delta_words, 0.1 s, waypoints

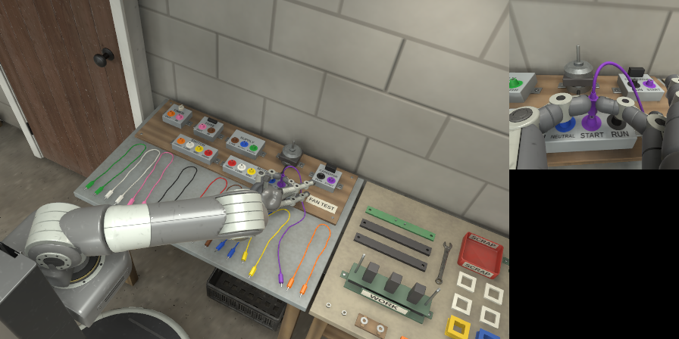R 172 1202 969, 52 17 84, 85 0 -53, 5, tips 0 -16 159, 30 102 173, 0 12 161, -30 96 176. Base. Camera 1289, 5 77 64, 100 -6 0

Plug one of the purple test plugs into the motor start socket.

R left 2 down 8 near 2 tipaway 0 close 5t500521486i500497501m500468476r500499501 B500500499
